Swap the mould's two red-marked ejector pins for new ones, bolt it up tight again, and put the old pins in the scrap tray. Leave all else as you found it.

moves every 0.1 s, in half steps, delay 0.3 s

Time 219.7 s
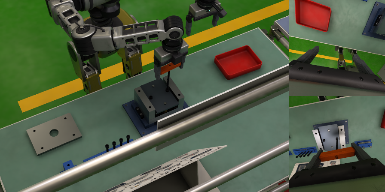C553 R523809508500600500578500562089e453769508 L557814568500600500411500454110e583763635

R500500500500474500500
hold
hold
R500492500499508502500
R500486500500520500500
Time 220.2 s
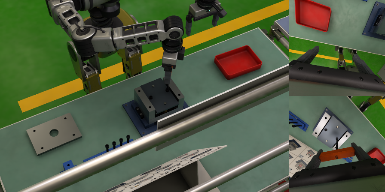C553 R523809507500600500516500599089e453770508 L557814568500600500411500454110e583763635

R500486500500542500500
R500494500498566499500
R500498500498592499500
R499500502500610500500
R499500502500618500500
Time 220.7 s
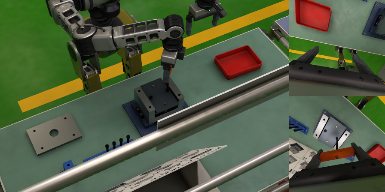C553 R523807507500600500532500595089e453769508 L557814568500600500411500454110e583763635

R500500500500620500500e497486503
R500498500500620500500
R500498500498620499500
R500500500498622499500
R500500500500622500500
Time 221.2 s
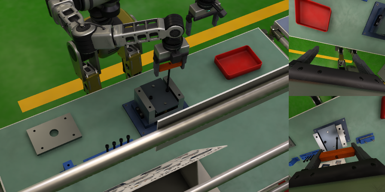C553 R523807508499600500596501527089e453767509 L557814568500600500411500454110e583763635

R500500503500620500500
R502500501498620499500
R502500501498620499500
R500498500500620500500e498484506
R500500500500622500500
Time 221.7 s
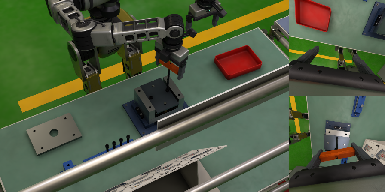C553 R523807508499600500567500426089e453764509 L557814568500600500411500454110e583763635

R500498500498622499500
R500500500498620499500
R501500498500620500500
R501500498500620500500
R500498500500620500500
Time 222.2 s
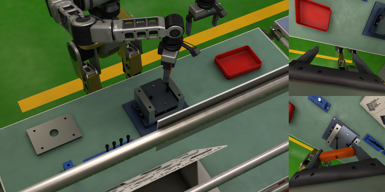C553 R523807508500600500463500407089e452761510 L557814568500600500411500454110e583763635

R500498500500622500500e500478510
R500500500500622500500
R498498499499620502500
R498500499499614502500
R500502500498580499500
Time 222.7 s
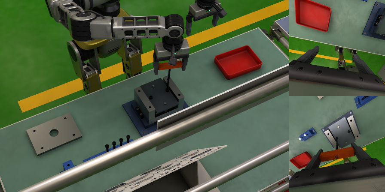C553 R524807508500600500400500491089e452757512 L557814568500600500411500454110e583763635

R500504500500542500500
R500508500500516500500
R500512500
hold
R498502499500500500500
